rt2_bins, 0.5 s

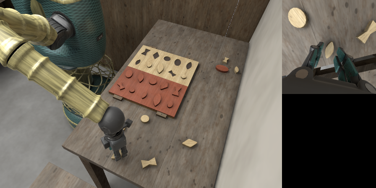R 660 -547 49, 0 0 -100, 86 -52 0, 43. Base. Camera 906 -813 852, -29 55 -78, 88 47 0

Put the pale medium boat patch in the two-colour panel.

0 128 127 120 128 128 128 157 128 128 128
